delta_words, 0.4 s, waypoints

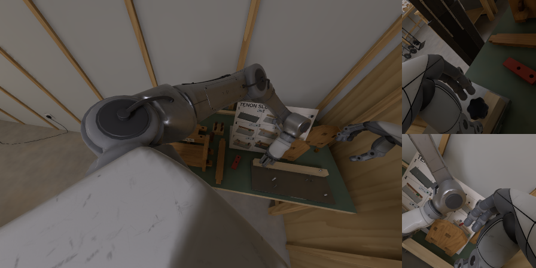R 477 380 223, -9 99 6, 9 -6 99, 55, tips 13 15 134, 25 87 135, 6 87 136, -12 87 131. L 342 657 317, 1 100 1, 66 -1 75, 44, tips 14 -21 134, 25 -81 135, 7 -81 136, -11 -44 71. Base. Head 50 54. Camera 1580, 0 81 59, 100 0 0

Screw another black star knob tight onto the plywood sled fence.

R left 1 open 1t500500500i500500500m500500500r500500500 L left 1 up 160 tipaway 5 tipright 14 close 1t500500500i500499500m500500500r500500499 B500500500
